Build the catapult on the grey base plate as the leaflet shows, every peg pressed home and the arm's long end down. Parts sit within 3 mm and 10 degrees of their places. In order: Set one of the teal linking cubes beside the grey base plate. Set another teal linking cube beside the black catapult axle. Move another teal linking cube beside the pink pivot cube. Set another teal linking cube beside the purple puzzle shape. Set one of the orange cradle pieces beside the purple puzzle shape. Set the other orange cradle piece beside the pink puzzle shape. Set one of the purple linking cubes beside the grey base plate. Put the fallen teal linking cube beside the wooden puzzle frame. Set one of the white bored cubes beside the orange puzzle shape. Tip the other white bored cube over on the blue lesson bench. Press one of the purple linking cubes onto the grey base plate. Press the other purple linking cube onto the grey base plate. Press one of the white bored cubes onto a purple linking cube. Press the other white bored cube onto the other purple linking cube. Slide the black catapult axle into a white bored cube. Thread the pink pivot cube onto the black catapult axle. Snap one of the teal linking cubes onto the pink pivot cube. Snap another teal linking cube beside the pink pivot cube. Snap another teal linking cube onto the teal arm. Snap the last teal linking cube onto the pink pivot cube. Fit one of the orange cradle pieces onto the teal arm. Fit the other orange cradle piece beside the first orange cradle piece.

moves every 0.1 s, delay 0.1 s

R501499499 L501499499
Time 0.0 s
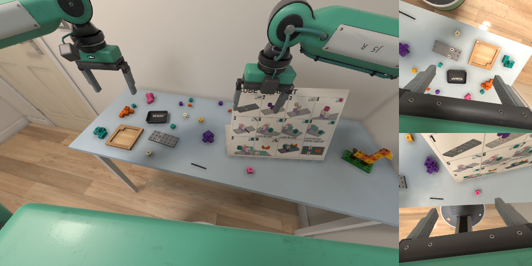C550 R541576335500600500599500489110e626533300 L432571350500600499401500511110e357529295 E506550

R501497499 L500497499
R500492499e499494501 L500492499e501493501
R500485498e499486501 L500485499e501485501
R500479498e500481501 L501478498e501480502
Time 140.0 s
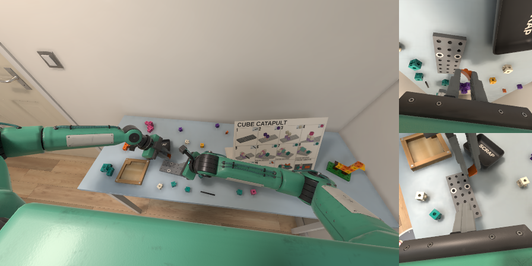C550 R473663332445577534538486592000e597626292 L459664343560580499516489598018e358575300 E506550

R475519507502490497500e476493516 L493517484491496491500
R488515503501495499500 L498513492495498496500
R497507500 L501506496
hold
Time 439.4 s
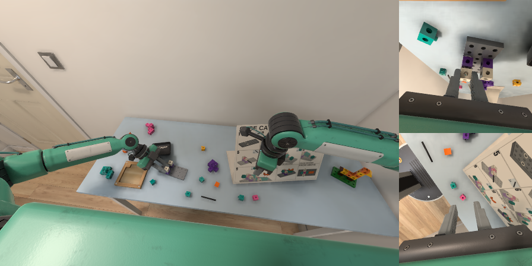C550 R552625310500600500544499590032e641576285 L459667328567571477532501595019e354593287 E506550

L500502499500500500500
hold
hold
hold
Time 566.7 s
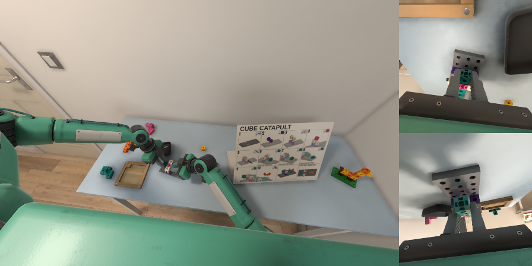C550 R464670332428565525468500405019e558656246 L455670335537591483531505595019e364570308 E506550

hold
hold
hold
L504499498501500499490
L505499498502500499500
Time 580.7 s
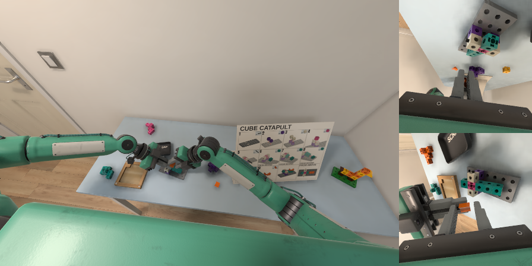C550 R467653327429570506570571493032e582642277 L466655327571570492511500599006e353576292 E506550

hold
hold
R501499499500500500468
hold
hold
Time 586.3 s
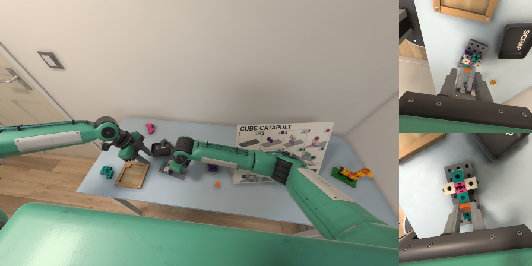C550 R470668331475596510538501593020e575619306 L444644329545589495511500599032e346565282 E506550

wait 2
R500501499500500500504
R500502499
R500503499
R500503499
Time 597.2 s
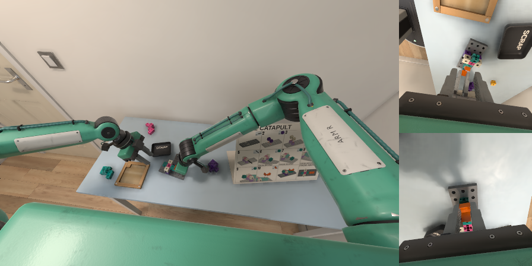C550 R476668329474596510471503404019e564560328 L444644329545589495511500599032e346565282 E506550

hold
hold
hold
R500500498500501501506
R500501498500501502500
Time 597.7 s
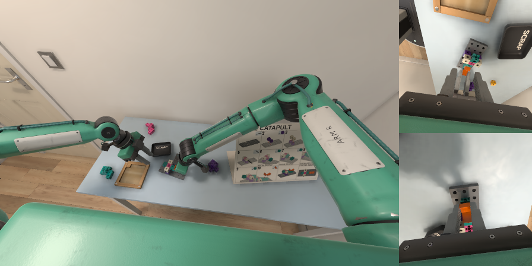C550 R476668330474596510471503404019e564560328 L444644329545589495511500599032e346565282 E506550

R500501499501500502500
hold
R501500499
hold
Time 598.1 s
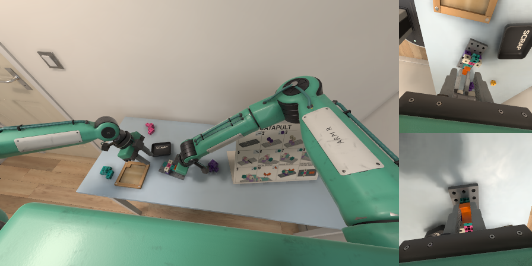C550 R475669330472595511471502404019e565561328 L444644329545589495511500599032e346565282 E506550

R501500499
hold
hold
R500500499
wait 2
R500501499500500500504
R500502499
R500502499
R500503499
hold
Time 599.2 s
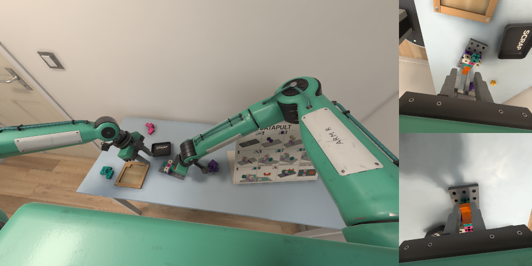C550 R475669330472595511471503404019e565562328 L444644329545589495511500599032e346565282 E506550

R500503499499501500500
hold
hold
R501501499500500500500
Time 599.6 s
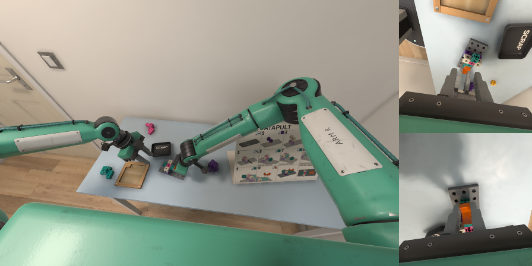C550 R475670330472595511470502405019e565562328 L444644329545589495511500599032e346565282 E506550

R501500499
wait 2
R501500498500501500490
R501500499499502500500
R501501499499502500500
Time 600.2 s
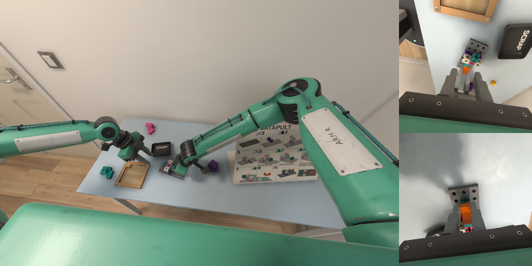C550 R475670330472595511469502405019e565562328 L444644329545589495511500599032e346565282 E506550

R500502499
R500504499500501500500
R499506499
R499507499
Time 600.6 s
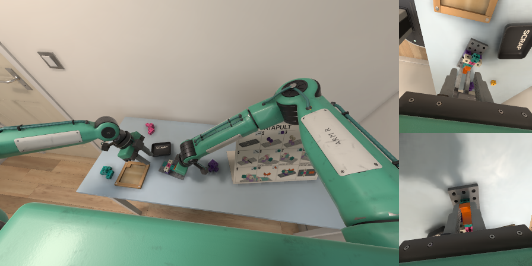C550 R475670330472595511467501406019e565563328 L444644329545589495511500599032e346565282 E506550

R499508499
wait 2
R500506499
R501504499
R501502499
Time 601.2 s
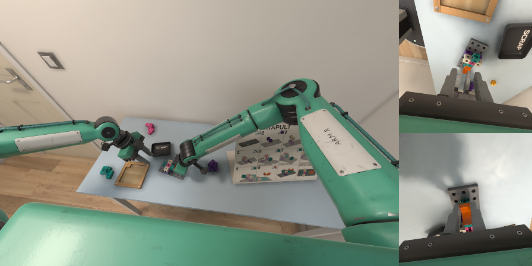C550 R474670330472595511467501406019e564563328 L444644329545589495511500599032e346565283 E506550

R501500499
hold
R501500498
hold
hold
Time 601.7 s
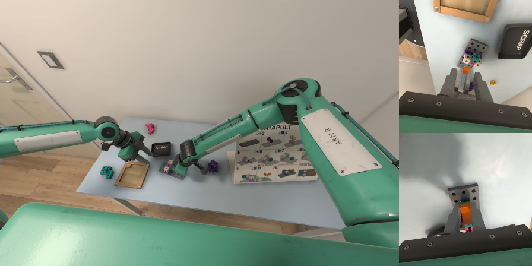C550 R475670330472595511467501406019e565563328 L444644329545589495511500599032e346565282 E506550

R501501499
R501502499500501500500
hold
R500503499499501500500
R500504499
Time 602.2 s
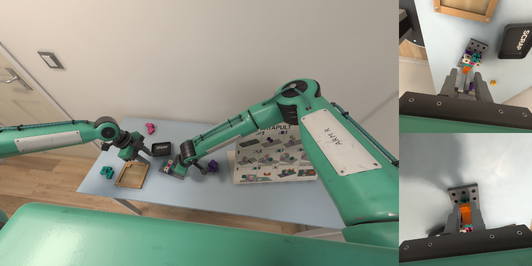C550 R475670330472595511466501406019e565563328 L444644329545589495511500599032e346565282 E506550

R500506499
R499507499
R499508500
hold
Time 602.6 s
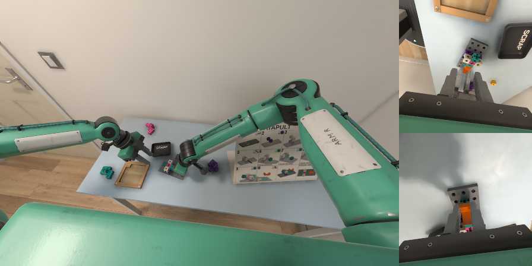C550 R474670330472595511466501406019e565563328 L444644329545589495511500599032e346565283 E506550

hold
R500506499
R501504499
R501502499500499500500
R501500499
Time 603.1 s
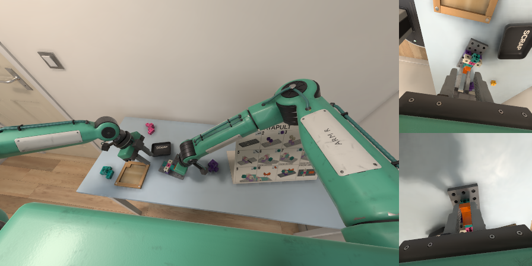C550 R475670330472595511466501406019e565563328 L444644329545589495511500599032e346565282 E506550

Re497498500
R501500498
hold
hold
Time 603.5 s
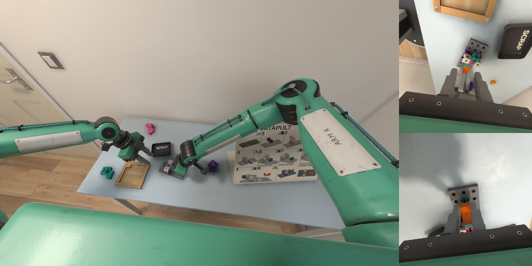C550 R475671330472595511466501406019e565563328 L444644329545589495511500599032e346565282 E506550

R501499499500500500513
R501497499
R504488498
R506477497
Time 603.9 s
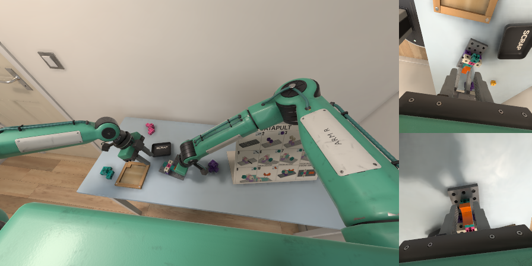C550 R475670330472596511466501406032e565562328 L444644329545589495511500599032e346565282 E506550

R506472497
R505475497
R503485498
hold
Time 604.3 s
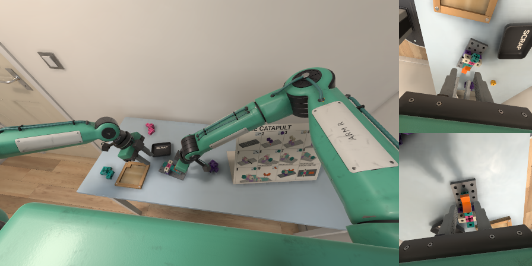C550 R477661329472595511466501406032e569555327 L444644329545589495511500599032e346565282 E506550

hold
hold
hold
R501485498
R503472497
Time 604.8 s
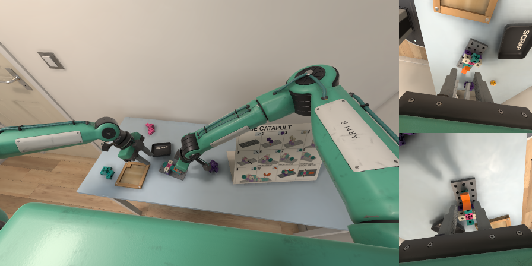C550 R477659329472596511466501406032e569554327 L444644329545589495511500599032e346565282 E506550

R511466493
R521468488
R529472484e527475492
R533478481
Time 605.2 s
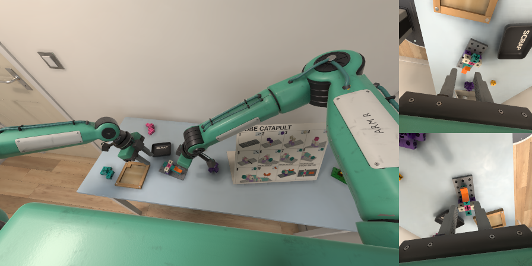C550 R480648327472595511466501406032e576544326 L444644329545589495511500599032e346565282 E506550

R529483482
R523487486
R513493492500500499500
hold
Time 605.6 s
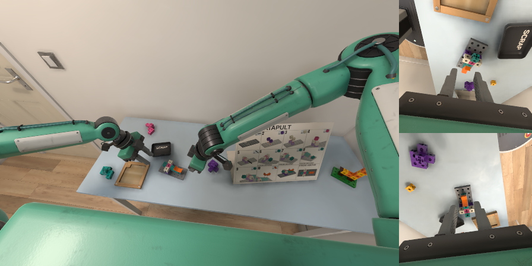C550 R493638320472595511466501406032e587536322 L444644329545589495511500599032e346565282 E506550

hold
hold
hold
hold
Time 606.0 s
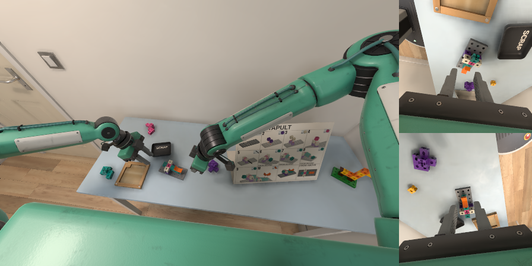C550 R494637319473596511466501406032e588535321 L444644329545589495511500599032e346565282 E506550

hold
R501499499
hold
hold
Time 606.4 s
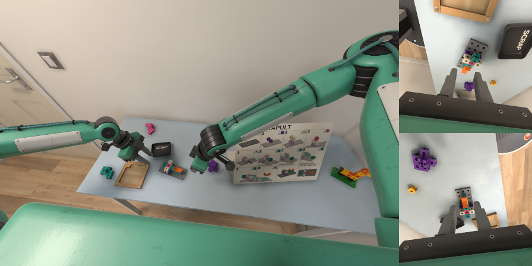C550 R494637319473596511466501406032e587535322 L444644329545589495511500599032e346565282 E506550

hold
hold
hold
hold
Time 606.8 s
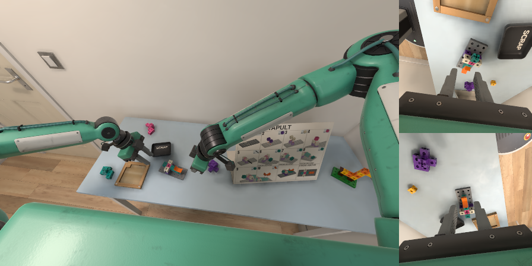C550 R495637319473596511466501406032e587535322 L444644329545589495511500599032e346565282 E506550

done
